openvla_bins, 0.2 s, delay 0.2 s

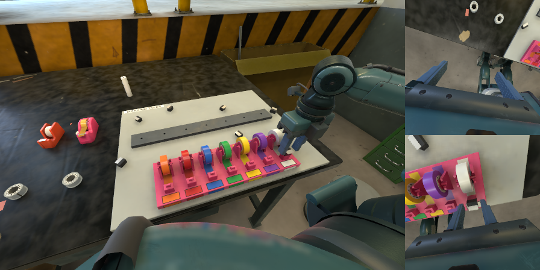R 248 37 441, 0 72 69, 95 -21 21, 37. L -409 51 99, 0 71 70, 93 -26 26, 110. Base. Head -22 45. Camera 418, 0 -71 -70

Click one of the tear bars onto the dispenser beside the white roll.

128 128 128 128 128 128 85 128 128 128 128 128 128 255 128 128 128 128 128
